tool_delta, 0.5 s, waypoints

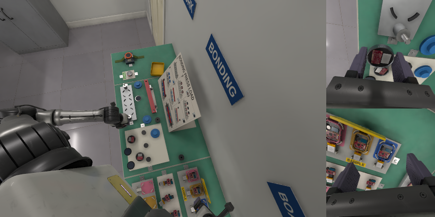R 200 729 -229, 16 98 9, 71 -5 -70, 94. L -248 776 204, 4 100 3, 98 -5 21, 51. Base. Head 41 69. Camera 845, 0 93 36, 100 0 0

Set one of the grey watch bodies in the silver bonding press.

R500499500 L552508470500497577496 B500500500
